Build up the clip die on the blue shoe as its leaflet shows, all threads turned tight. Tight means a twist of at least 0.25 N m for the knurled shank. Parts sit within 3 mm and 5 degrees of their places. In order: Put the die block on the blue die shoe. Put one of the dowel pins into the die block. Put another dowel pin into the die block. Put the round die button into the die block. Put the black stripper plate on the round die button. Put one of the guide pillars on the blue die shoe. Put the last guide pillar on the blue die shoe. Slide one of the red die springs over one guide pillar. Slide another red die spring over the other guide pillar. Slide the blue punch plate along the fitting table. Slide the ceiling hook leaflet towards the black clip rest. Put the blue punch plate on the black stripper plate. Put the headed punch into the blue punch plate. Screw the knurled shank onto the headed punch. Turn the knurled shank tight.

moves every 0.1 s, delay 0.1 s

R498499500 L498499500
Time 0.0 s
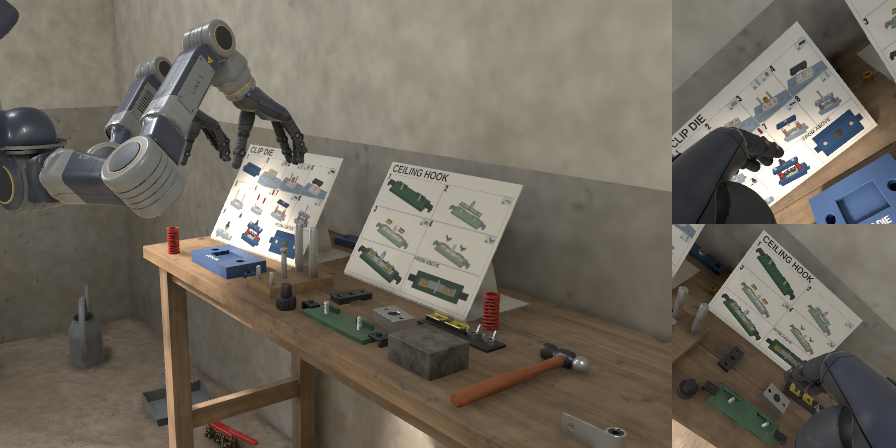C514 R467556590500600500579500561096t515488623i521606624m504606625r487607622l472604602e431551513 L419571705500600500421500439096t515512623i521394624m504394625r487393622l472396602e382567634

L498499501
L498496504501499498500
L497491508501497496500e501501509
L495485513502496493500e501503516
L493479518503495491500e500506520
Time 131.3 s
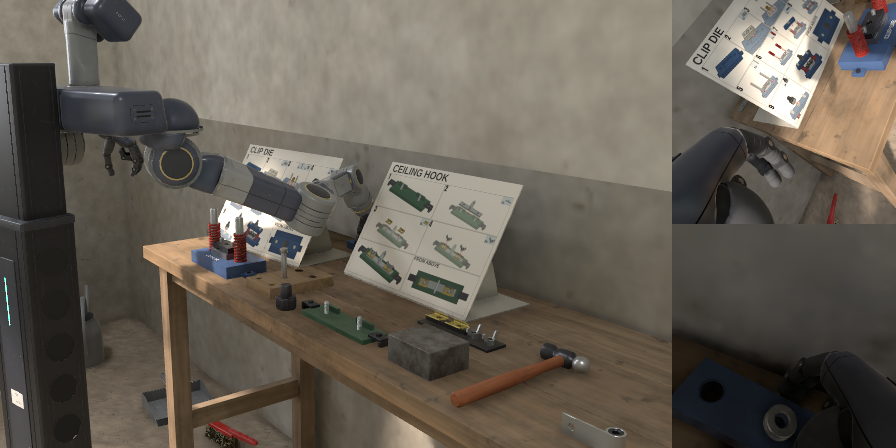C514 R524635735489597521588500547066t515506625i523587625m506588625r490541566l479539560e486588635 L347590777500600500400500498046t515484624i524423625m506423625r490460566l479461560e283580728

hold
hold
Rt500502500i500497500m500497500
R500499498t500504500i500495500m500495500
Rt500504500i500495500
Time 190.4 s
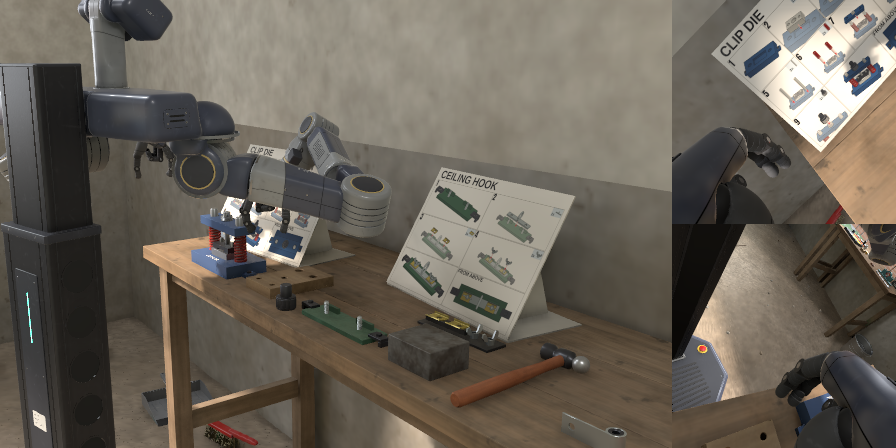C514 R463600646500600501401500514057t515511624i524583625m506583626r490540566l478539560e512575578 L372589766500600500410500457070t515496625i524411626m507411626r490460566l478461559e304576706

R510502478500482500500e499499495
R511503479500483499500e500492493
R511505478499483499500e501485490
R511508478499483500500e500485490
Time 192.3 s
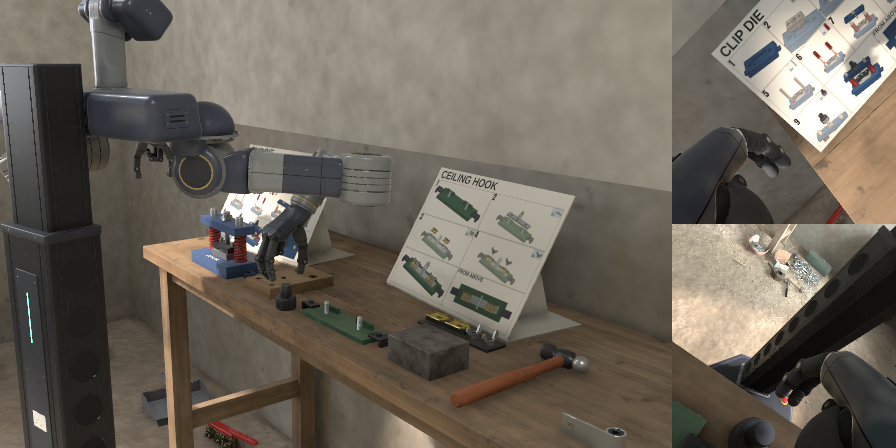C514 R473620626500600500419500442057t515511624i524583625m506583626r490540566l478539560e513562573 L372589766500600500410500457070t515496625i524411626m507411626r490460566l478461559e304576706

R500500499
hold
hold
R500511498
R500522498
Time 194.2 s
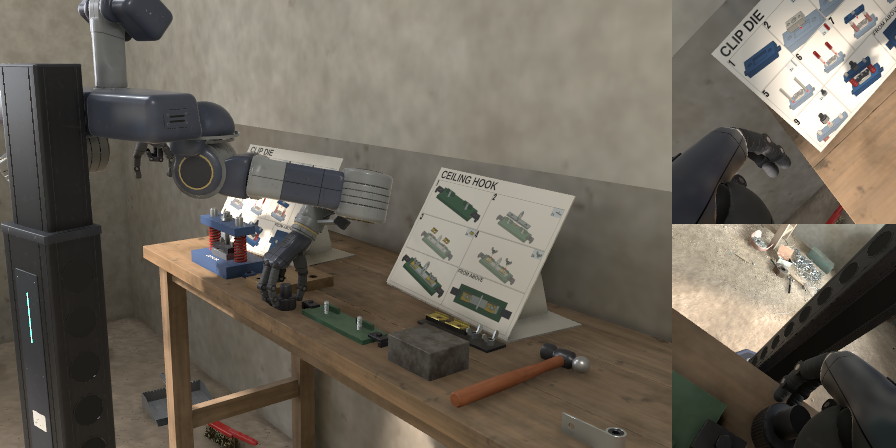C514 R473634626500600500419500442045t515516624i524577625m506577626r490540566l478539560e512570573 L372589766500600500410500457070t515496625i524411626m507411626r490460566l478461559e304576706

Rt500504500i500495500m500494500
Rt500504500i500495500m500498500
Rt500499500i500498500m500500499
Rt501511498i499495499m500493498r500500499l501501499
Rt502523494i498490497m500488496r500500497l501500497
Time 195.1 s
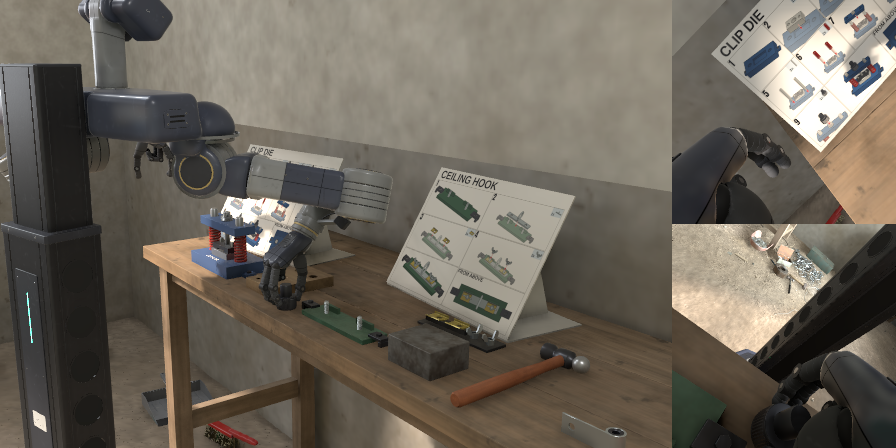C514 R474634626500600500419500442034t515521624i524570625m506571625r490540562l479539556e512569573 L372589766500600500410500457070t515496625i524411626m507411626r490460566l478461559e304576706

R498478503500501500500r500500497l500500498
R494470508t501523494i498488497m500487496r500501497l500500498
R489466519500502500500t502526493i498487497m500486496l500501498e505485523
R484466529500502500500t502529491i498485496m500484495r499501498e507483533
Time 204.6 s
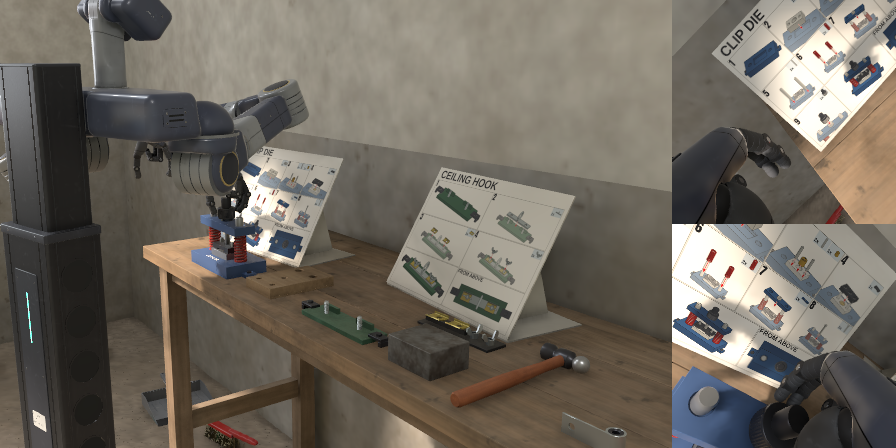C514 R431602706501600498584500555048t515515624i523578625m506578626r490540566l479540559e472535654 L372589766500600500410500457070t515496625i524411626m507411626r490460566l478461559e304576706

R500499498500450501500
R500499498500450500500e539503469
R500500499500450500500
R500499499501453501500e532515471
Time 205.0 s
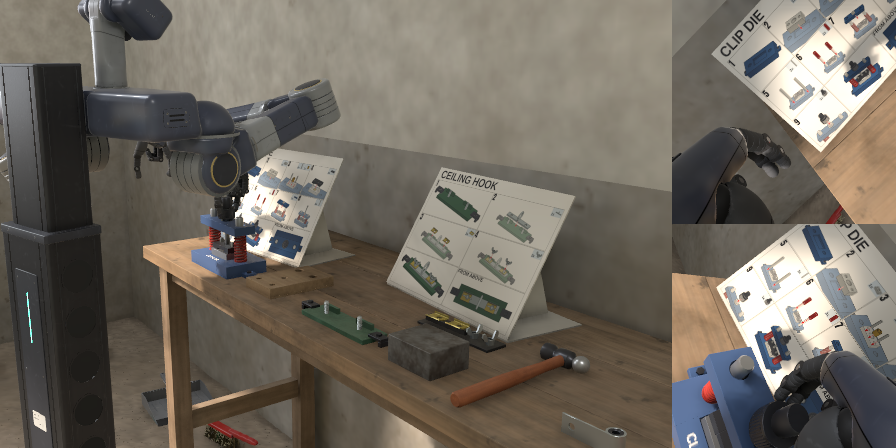C514 R431602706503600499521501598048t515515624i523578625m506578626r490540566l479540559e489534642 L372589766500600500410500457070t515496625i524411626m507411626r490460566l478461559e304576706

R500499498501457501500
R500499499500460501500
R500499500500462501500
R501499499500463501500
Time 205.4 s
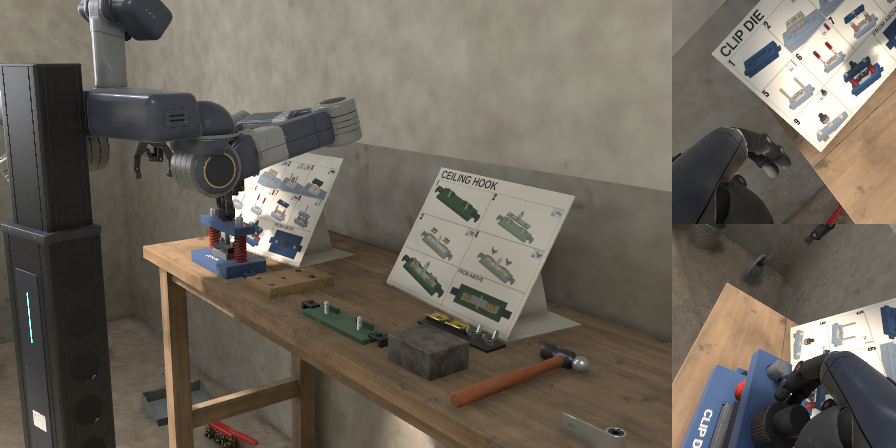C514 R431602706503600500458501591048t515515624i523578625m506578626r490540566l479540559e500542632 L372589766500600500410500457070t515496625i524411626m507411626r490460566l478461559e304576706

R501499499500461501500
R501500499500458500500
R500500498501455500500
R500500498501452500500
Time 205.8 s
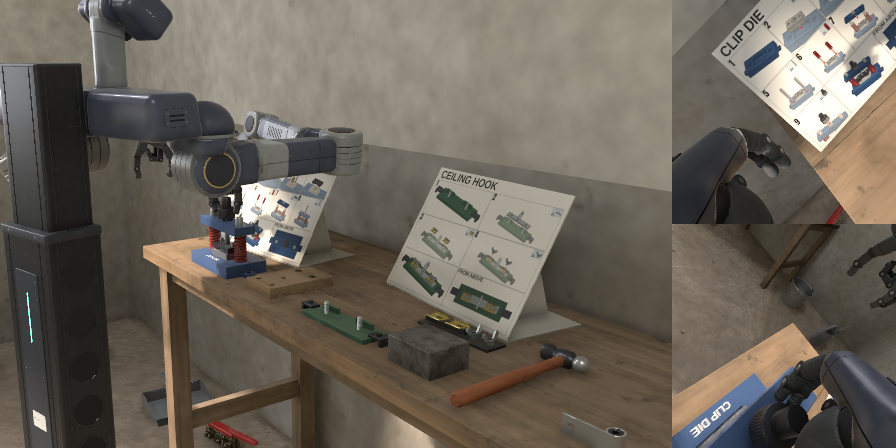C514 R431602706501600501413500550048t515515624i523578625m506578626r490540566l479540559e502557633 L372589766500600500410500457070t515496625i524411626m507411626r490460566l478461559e304576706

R500500499500450500500e473510532
R500500499500449499500
R500499499501453499500
R500499498500464500500e470494525
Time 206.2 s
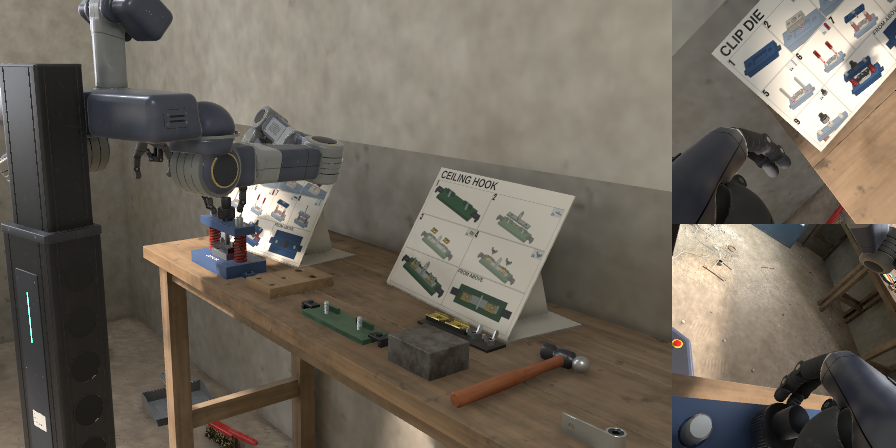C514 R431602706499600502403500477048t515515624i523578625m506578626r490540566l479540559e491563645 L372589767500600500410500457070t515496625i524411626m507411626r490460566l478461559e304576706

R500499498500477499500
R501499499500490499500
R501499499
hold
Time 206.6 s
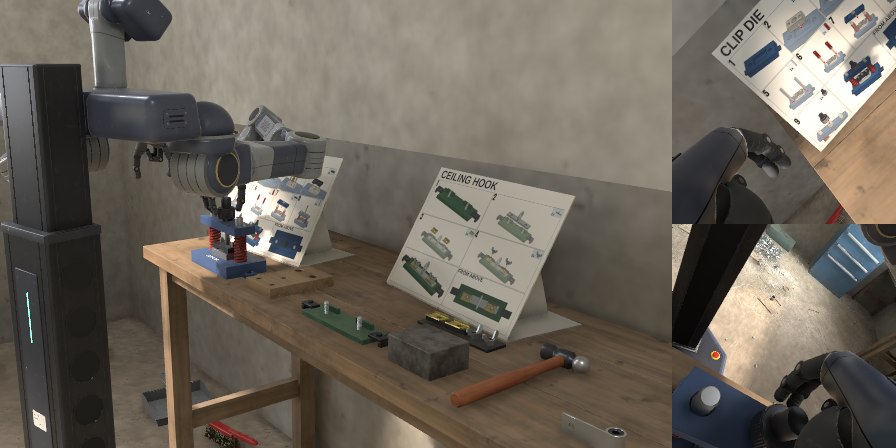C514 R431602706498600501413499450048t515515624i523578625m506578626r490540566l479540559e482562653 L372589766500600500410500457070t515496625i524411626m507411626r490460566l478461559e304576706

hold
R500500499t500505500i500495500m500494500
R500501498
R500501498t500505500i500495500m500494500
R500501498t500504500i500495500m500494500
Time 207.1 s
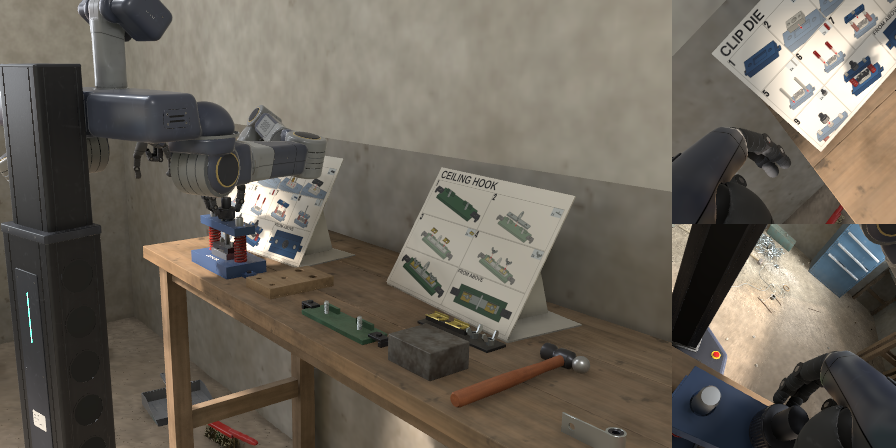C514 R431602706499600501413500450040t515519624i523574625m506573626r490540566l479540559e482562653 L372589766500600500410500457070t515496625i524411626m507411626r490460566l478461559e304576706

R500501499t500499500i500495500m500499500
R500501499500502500500t501500500i500499500m500499499
R501501499500511500500t501508499i500497499m500496498r500500499l500500499
R501500499501524500500t501516498i499495499m500493498r500500497l500500497e521503484
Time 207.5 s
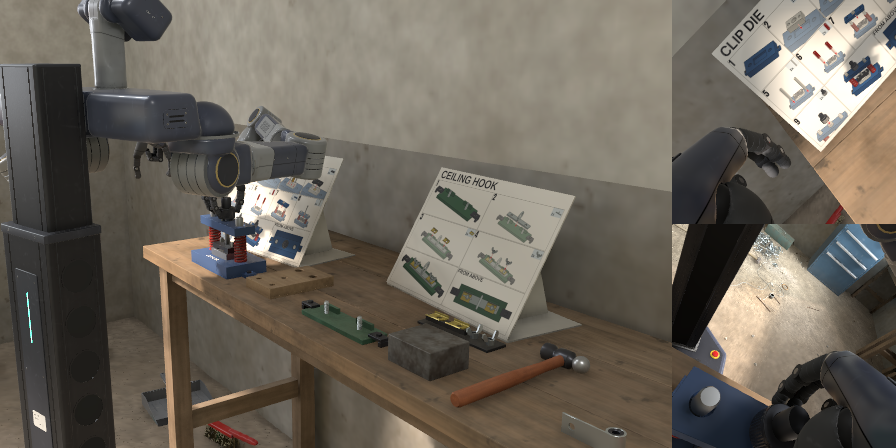C514 R431602706499600501411500453038t515518624i524571626m506571625r490540566l479540559e482562653 L371589766500600500410500457070t515496625i524411626m507411626r490460566l478461559e304576706

R501500498501537500500t501514498i499494499
R501500498500546500500t501514497i499493498m500492498r500500497l501500497e533500469
R500500498500550500500t502514497i499492498r500500497
R500500498500550500500t502516496i499491498m500490497l501501498
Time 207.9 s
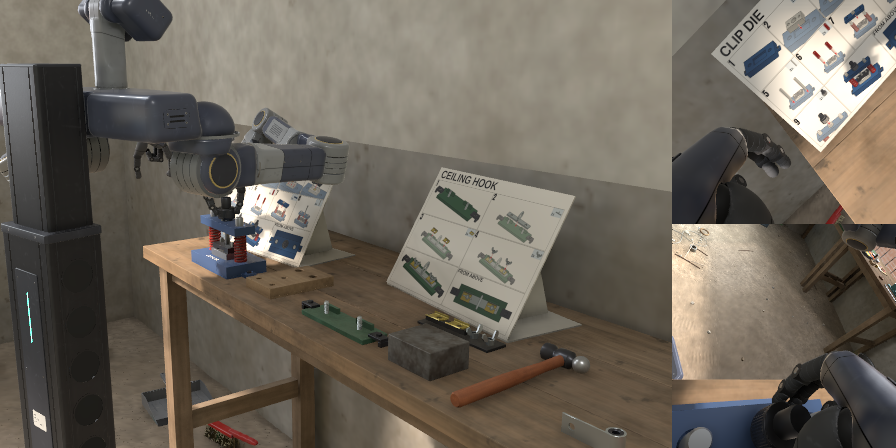C514 R431603706501600502401501511035t514521624i524571625m506571625r490540562l479540556e494563642 L372589766500600500410500457070t515496625i524411626m507411626r490460566l478461559e304576706

R500499498501546500500t502517496r500500497l500500498e518478476
R500499498501543500500l500500498e511464482
R500499498500540500500r500501497l500500498e503458489
R500499498500539500500
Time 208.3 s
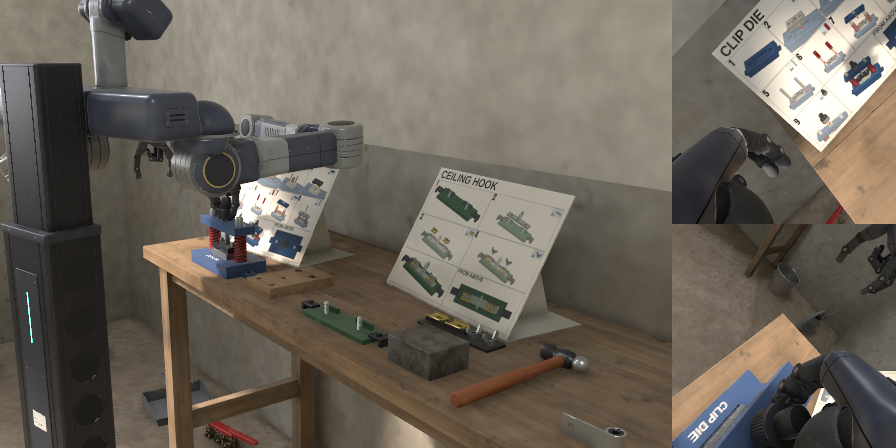C514 R431603706502600501430500572034t514521624i524571625m507571625r490540559l479540553e503553632 L372589766500600500410500457070t515496625i524411626m507411626r490460566l478461559e304576706

R500500498500538500500e491469503
R500500498500539500500t503517496m499490497r500501499l500501499e491495512
R500500498500542500500e487512522
R501500498500546499500
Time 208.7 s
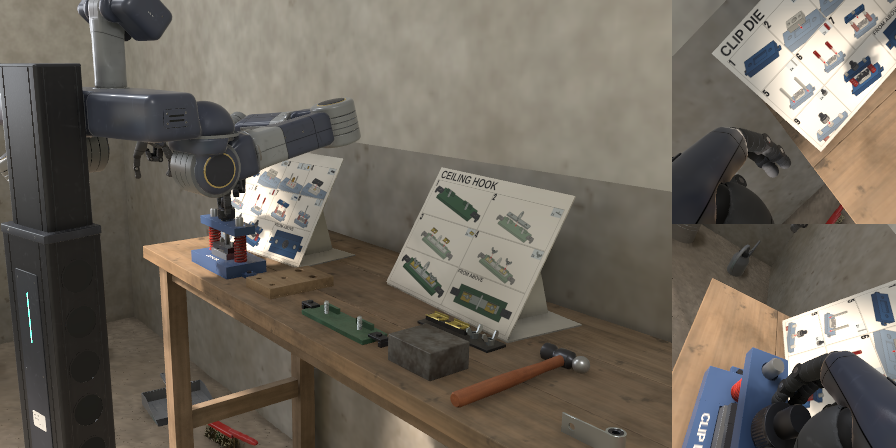C514 R431603706501600500482500598034t514522624i524571625m506571625r490541557l478541552e500543633 L372589766500600500410500457070t515496625i524411626m507411626r490460566l478461559e304576706

R500500498500549499500r499501499l500501499
R500500498500551499500
R500500498500551499500e457491534
R500500498499551499500e456491530
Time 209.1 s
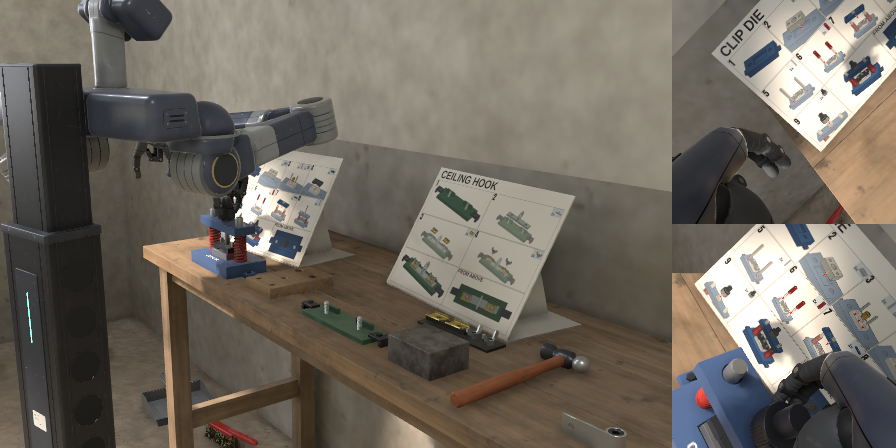C514 R431603706500600499553500585034t515522624i524571625m506571625r490542556l478542551e488543646 L372589766500600500410500457070t515496625i524411626m507411626r490460566l478461559e304576706

R500499498499551499500e456495526
R500499498499545499500e461494519
R500499498500533499500e471493512
R500499498500520499500
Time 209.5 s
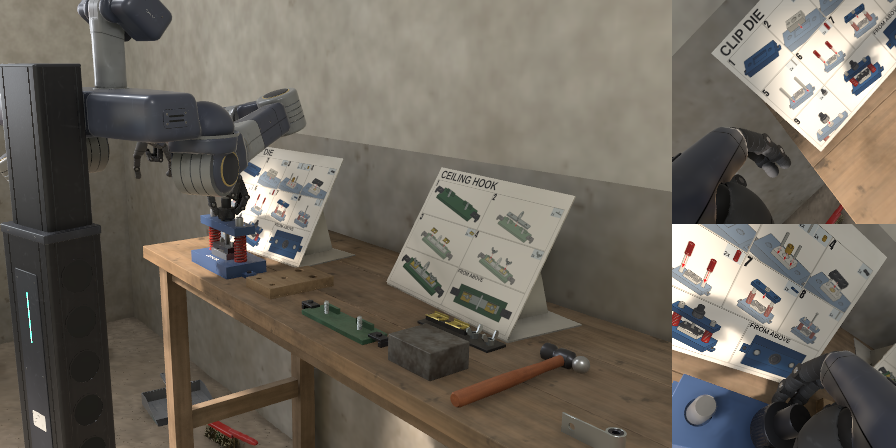C514 R431603706500600498595500530034t515522624i524571625m506571625r490542556l478542551e471539656 L372589767500600500410500457070t515496625i524411626m507411626r490460566l478461559e304576706

R500499498500508500500
hold
R500499498500500500500
hold
Rt500508499i499495499m500495499
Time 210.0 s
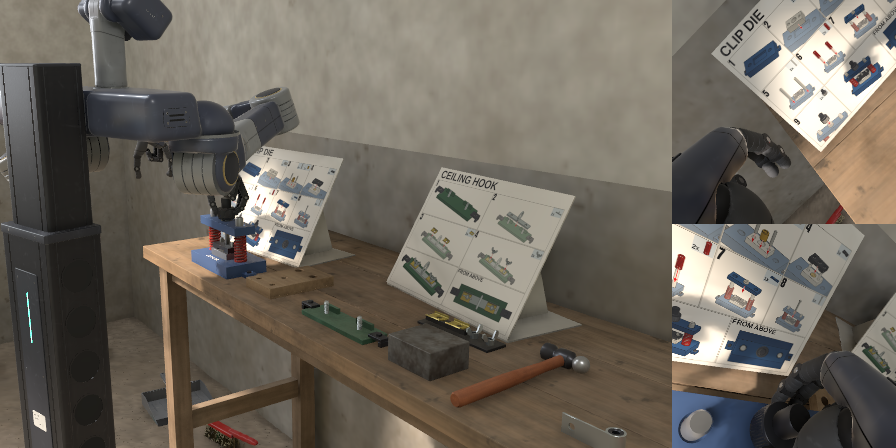C514 R431603706501600498598500518034t516522624i524571625m506571625r490542556l478542551e466539658 L372589766500600500410500457070t515496625i524411626m507411626r490460566l478461559e304576706

Rt499500500i500499500m500499500
R500498498500494500500t500499500i500501500m500501500
R500498498500482500500t500498500i500503500m500503500e510493493
R500499498500469500500t500497500i500504500m500504500
R501499499500459500500t500495500i500505500m500506500r500499502l500499501e529490482
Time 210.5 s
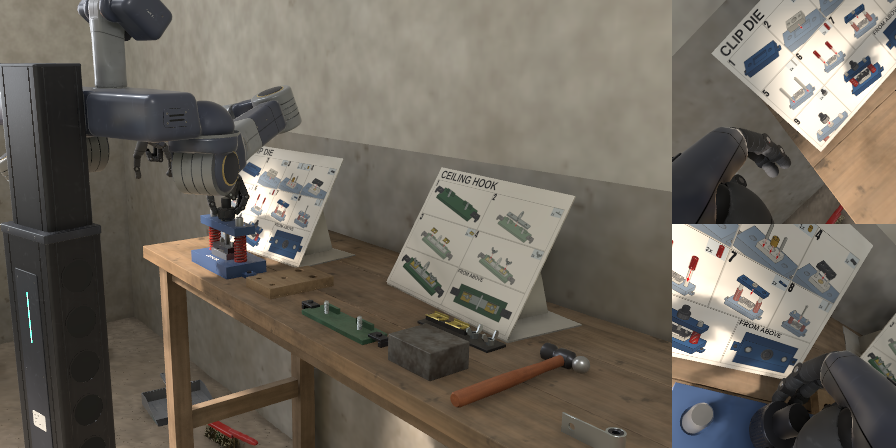C514 R431602706501600498595500530039t516520624i524574625m506573626r490542556l478542551e468537657 L372589766500600500410500457070t515496625i524411626m507411626r490460566l478461559e304576706

R501499499500452501500t500497500m500504500r501497503l501498505
R500499498500450501500r500499506l500499503e540496471
R500499498500450501500r500500504l501498503
R500499498501450500500r500500503l501498503e538508468
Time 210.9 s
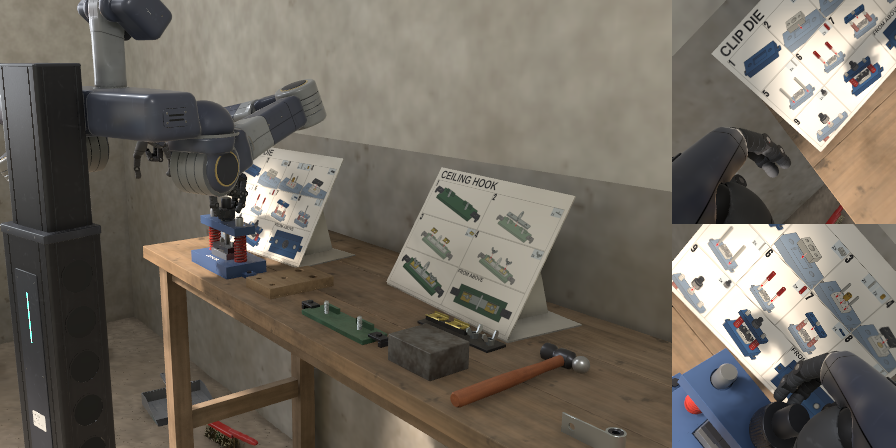C514 R431603706502600498554501584047t516516624i524578625m506578626r490540560l478540554e483534647 L372589766500600500410500457070t515496625i524411626m507411626r490460566l478461559e304576706

R500499499501452501500r500500502
R500499499500456501500r500500502e527517475
R501499499500459501500r500500502l500500502
R500499499501461501500r500500502
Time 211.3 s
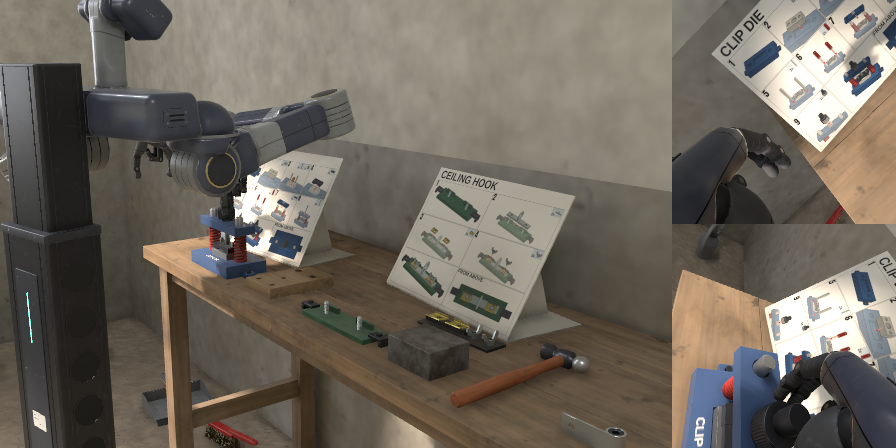C514 R431602705503600499484501599048t516515624i524578625m506578626r490540564l479538557e498539634 L372589766500600500410500457070t515496625i524411626m507411626r490460566l478461559e304576706

R500499500501462501500r500500502
R501499500500460500500l500501501
R501500499500458500500
R500500498500456500500
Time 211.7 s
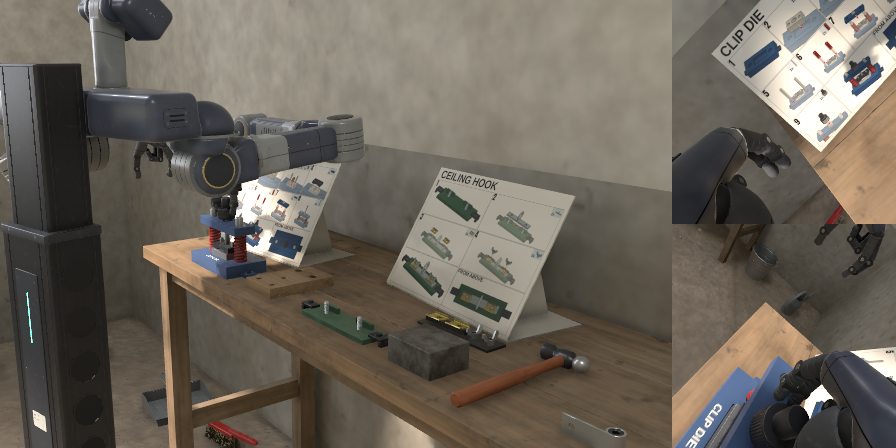C514 R431602706502600501431501572048t516515624i524578625m506578626r490540566l479539559e503552631 L372589766500600500410500457070t515496625i524411626m507411626r490460566l478461559e304576706

R500500498500453500500
R500499499500450500500e475512530
R500499499500449500500
R500499499501452500500
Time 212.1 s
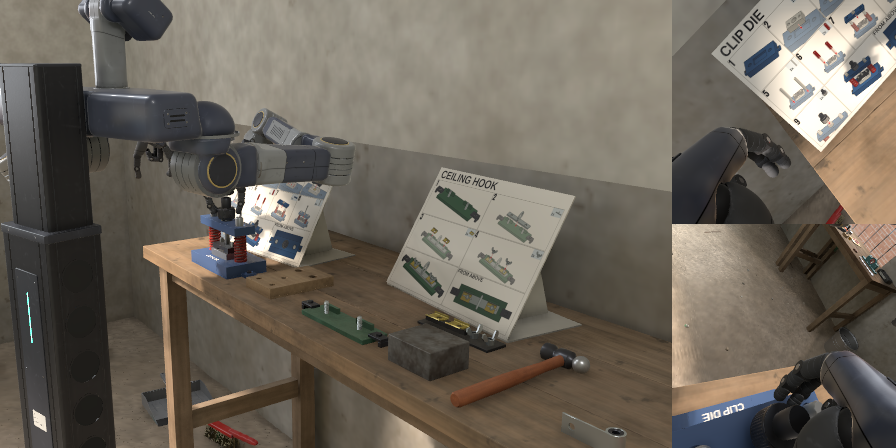C514 R431602706500600501400500510048t516516624i524578625m506578626r490540566l478539560e496563641 L372589766500600500410500457070t515496625i524411626m507411626r490460566l478461559e304576706

R500500498501462500500e470495526
R501499498500475499500
R501499498500488499500
R500500498500496499500
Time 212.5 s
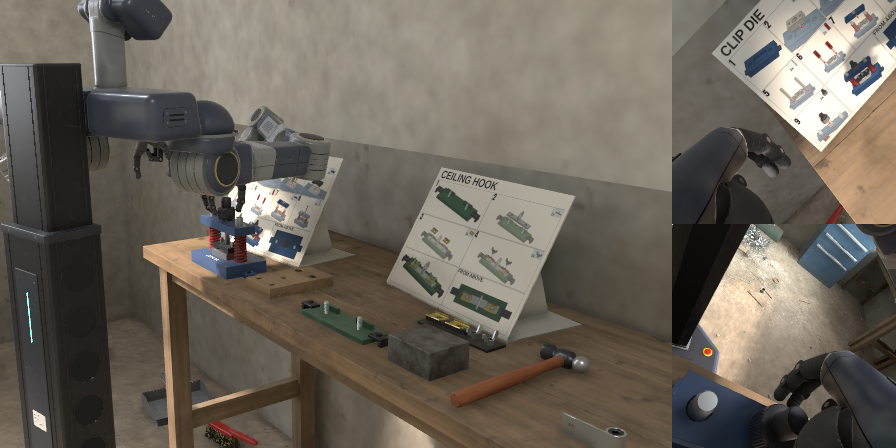C514 R431602706498600502411499454048t516516624i524578625m506578626r490540566l478539560e484562652 L372589767500600500410500457070t515496625i524411626m507411626r490460566l478461559e304576706

hold
hold
R500500499t499505500i499495500m500495500
hold
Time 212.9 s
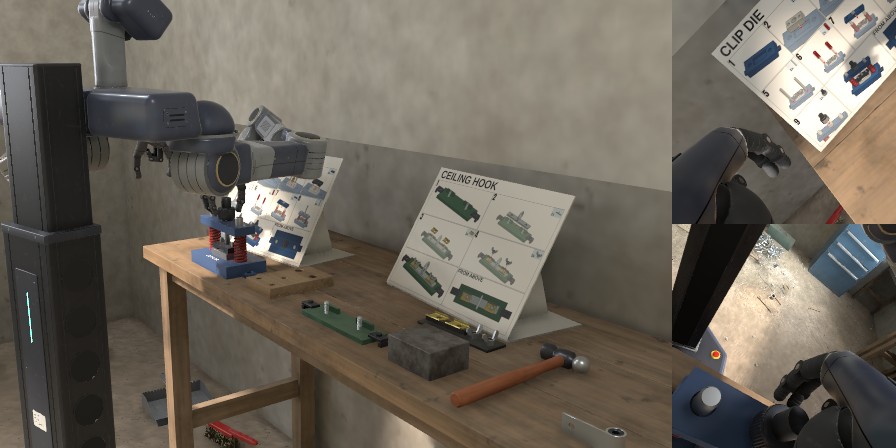C514 R431602706499600501413500451045t515517624i524577625m506577626r490540566l478539560e482562653 L372589766500600500410500457070t515496625i524411626m507411626r490460566l478461559e304576706

R500501499t500505500i500495500m500495500
Rt500499500i500495500m500494500
R500501498i500495500m501494500
R500501498500502500500t500501500i500499500m500499500
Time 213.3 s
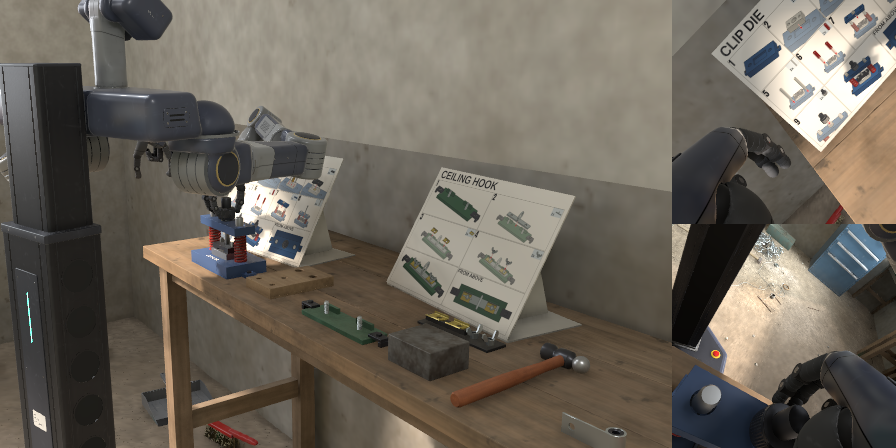C514 R431602706499600501413500451038t515518624i524572626m506571626r490540566l478539560e482562653 L372589766500600500410500457070t515496625i524411626m507411626r490460566l478461559e304576706

R501501499500512500500t501510498i500498499m500498498r500501499l501500499
R502501499500524500500t502518497i499495499m500495498r500500497l501500497e521504483
R501500498501537500500t502520496i499492498m500492497
R500499498501546500500i499491498m500491497r500500497l501500497e533500469
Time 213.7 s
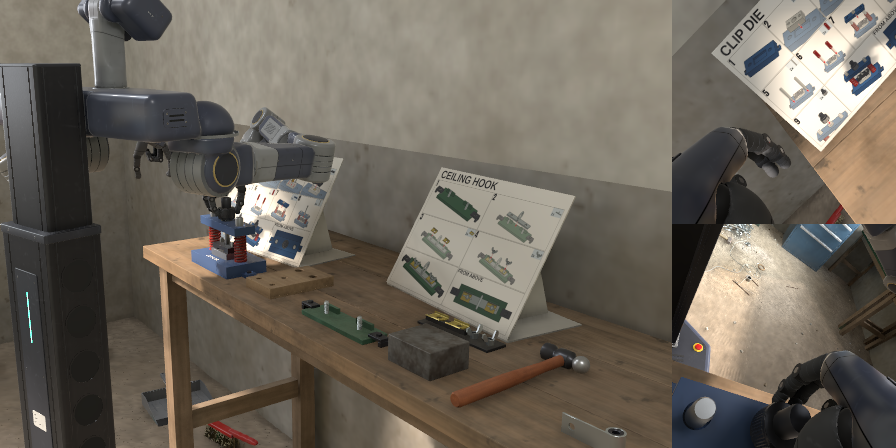C514 R431603706500600502403500475035t514521624i524572625m506572625r490540564l479539558e487563649 L372589767500600500410500457070t515496625i524411626m507411626r490460566l478461559e304576706

R500499498500550500500t503518496i499490498m499490497r500500497
R500499498500550500500r500500497l500500498
R500499498501546501500r500500497l500500498e518477476
R500499498501542501500e511464482
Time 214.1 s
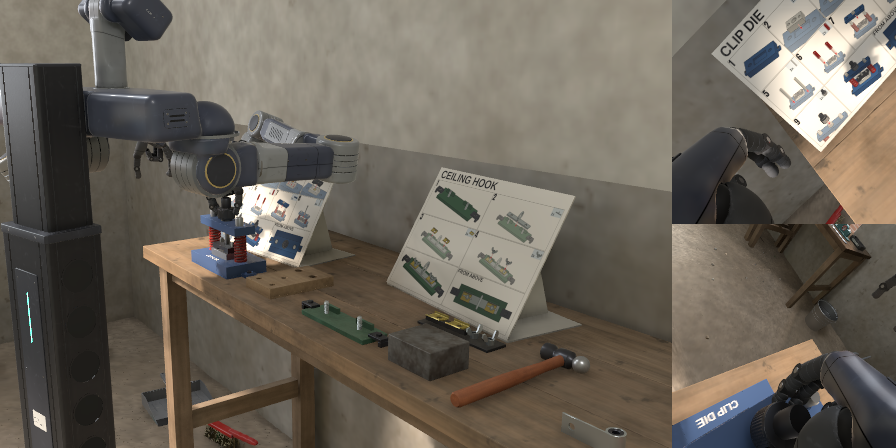C514 R431603706501600501412501547035t514521624i524571625m506571625r490540561l479539555e500561636 L372589766500600500410500457070t515496625i524411626m507411626r490460566l478461559e304576706

R500499498500540500500r500501497l500501498
R500499498500539500500
R500500497500538500500e492475504
R500500497500539500500t504518496r500501499l500501499e491501513
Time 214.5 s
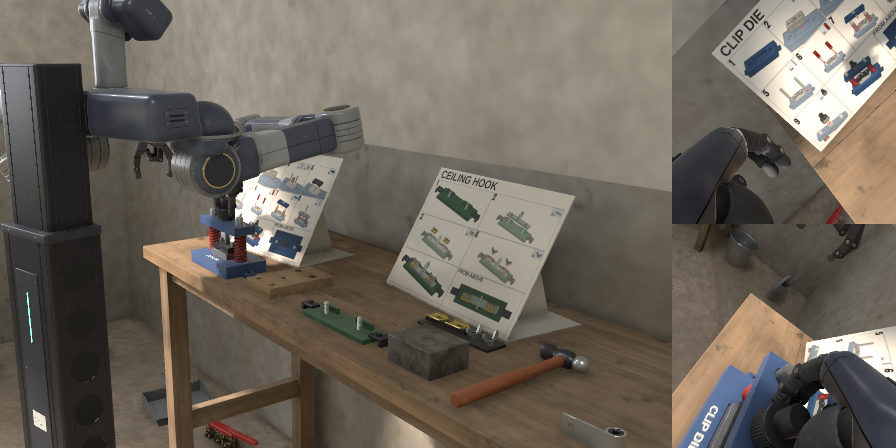C514 R431603706502600500454500589035t514521624i524571625m505571625r490541558l479540552e502546631 L372589766500600500410500457070t515496625i524411626m507411626r490460566l478461559e304576706

R500500498500542499500e487510522
R500500498500546499500
R499500498500549499500r499501499l500501499e469490533
R499500498500551499500
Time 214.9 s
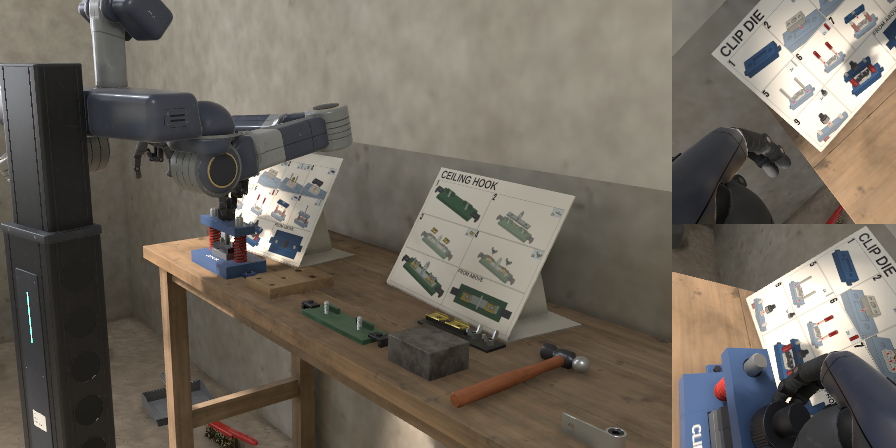C514 R431603706501600499518501598035t515522624i524572625m505571625r490541557l478541552e496545639 L372589766500600500410500457070t515496625i524411626m507411626r490460566l478461559e304576706

R499500498500551499500e457488533
R500500499500551499500
R500500498499551499500e457497526
R500500498499544499500e461489518
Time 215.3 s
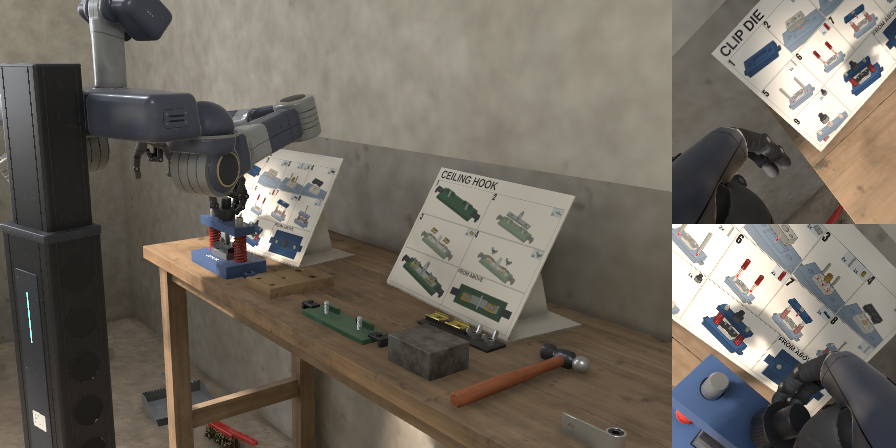C514 R431603706500600499582501558035t515521624i524571625m505571625r490542556l478542551e479542652 L372589766500600500410500457070t515496625i524411626m507411626r490460566l478461559e304576706

R500499499500533499500e470488511
R500499499500520499500e482494506
R500499498500508500500
R500499498500502500500t502515497i498491498m501493498r500501499
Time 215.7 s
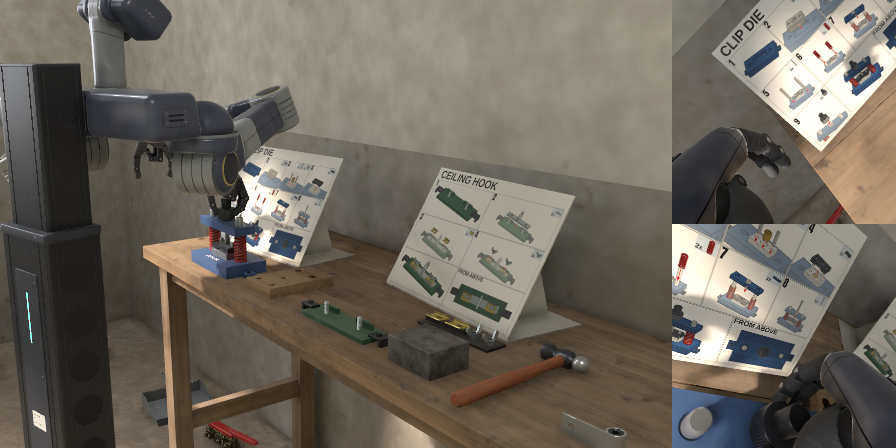C514 R431603706501600498598500519035t516521624i524571625m505571625r490542556l478542551e467538658 L372589766500600500410500457070t515496625i524411626m507411626r490460566l478461559e304576706

Rt501512498i499492499m501494499
Rt501515497i499491498m500493498
Rt501508499i499496499m500496499
R500499499t500501500i499500500m499500500
R500498499500494500500t500499500i500501500m500501500
R500498499500483500500t500498500i500503500m500503500
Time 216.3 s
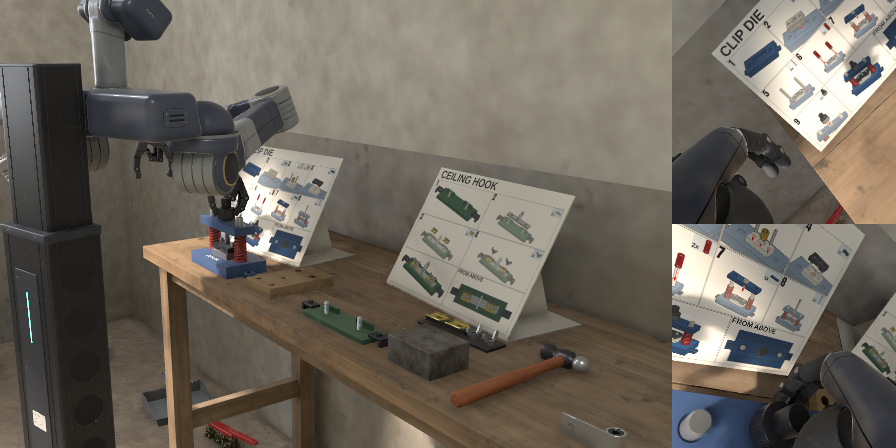C514 R431603706501600498598500518037t516520624i524572626m506571626r490543556l478542551e466538658 L372589766500600500410500457070t515496625i524411626m507411626r490460566l478461559e304576706

R500499499500470500500t500497500i500503500m500504500e519490488
R500500498500458500500t500495500i500505500m500506500r500498502l500499501
R500499498500452500500t500497500r500499504l501497503e537491475
R500499498500450501500r500497505l500499504
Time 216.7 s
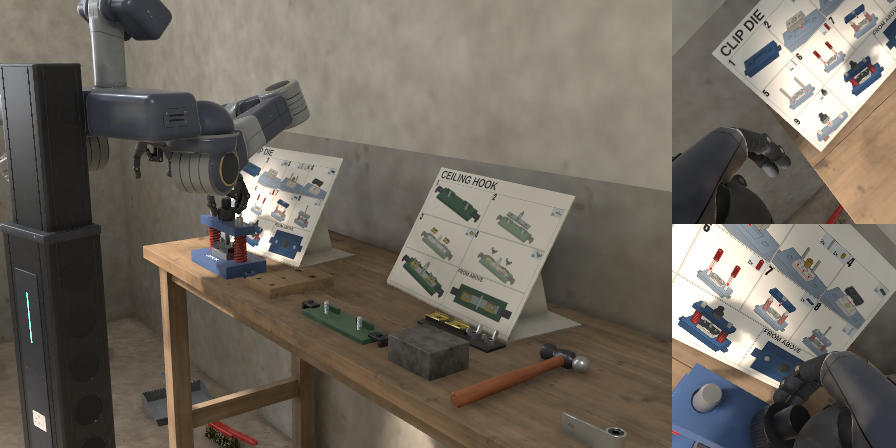C514 R431603706502600498581500558044t516517624i524576626m506576626r490542556l478542551e474535653 L372589766500600500410500457070t515496625i524411626m507411626r490460566l478461559e304576706

R500499498500450501500r500499506l500499503e541501468
R500499498500450501500l500501504
R500499498501452501500r500501503l501499504e533512470
R500499499501456501500r500500502
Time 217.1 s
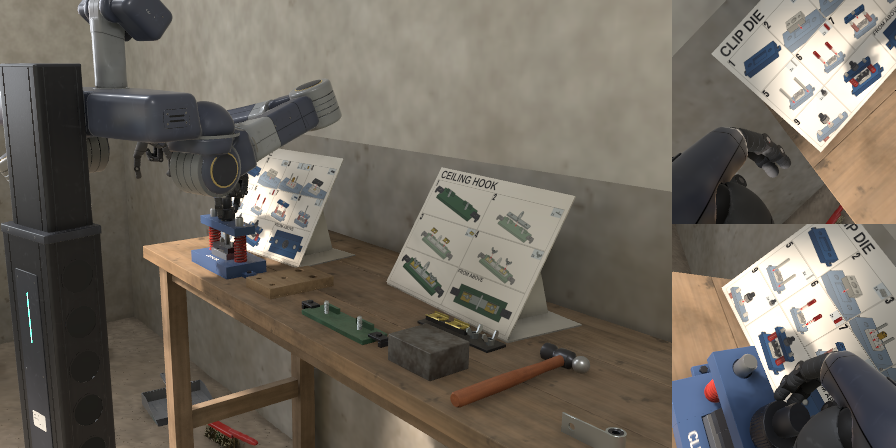C514 R431603706503600498518501598048t516515624i524578626m506579626r490540563l478540556e491535640 L372589766500600500410500457070t515496625i524411626m507411626r490460566l478461559e304576706

R500499499501460501500r500500502l501499502
R501499499500462501500r500500502
R501499500500462501500l500500501e511529494
R500499500500462501500
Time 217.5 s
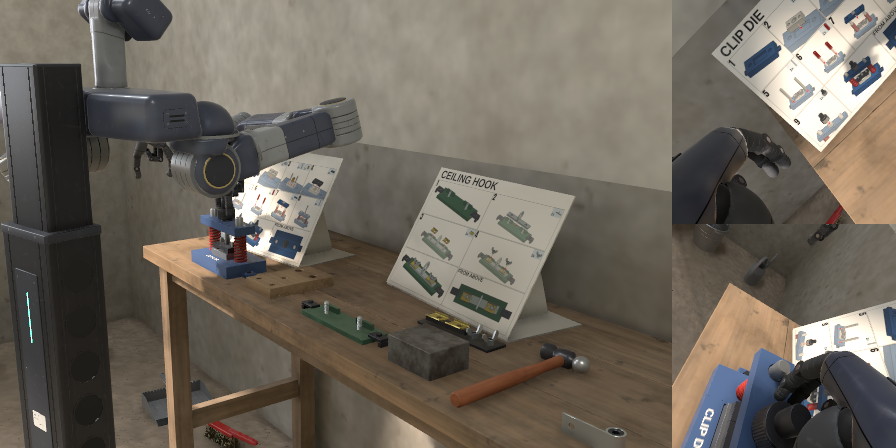C514 R431603705502600500456501590048t516515624i524578626m506579626r490540566l479539559e501544631 L372589766500600500410500457070t515496625i524411626m507411626r490460566l478461559e304576706

R501499499500459500500t499500500
R501500498501456500500
R500500498501453500500
R500500499500451500500
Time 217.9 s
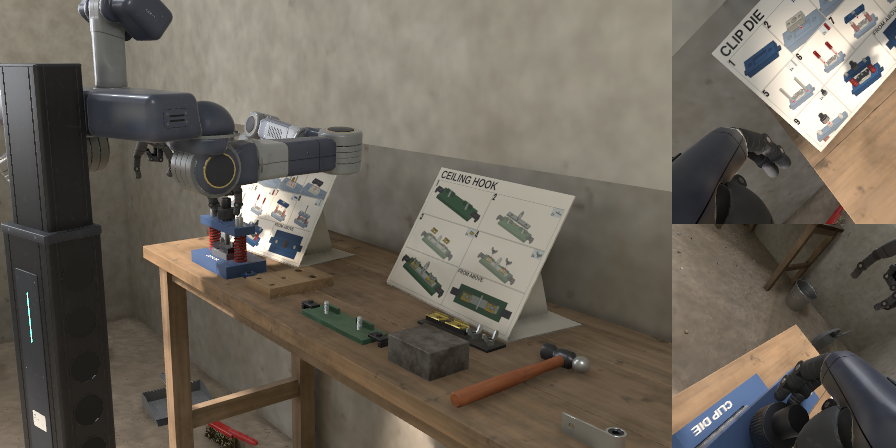C514 R431602706501600501412500548048t515515624i524578626m506579626r490540566l479539560e501559634 L372589766500600500410500457070t515496625i524411626m507411626r490460566l478461559e304576706

R500499499500450500500e468505536
R500499498500451499500
R500499498501461499500
R500499499501473500500
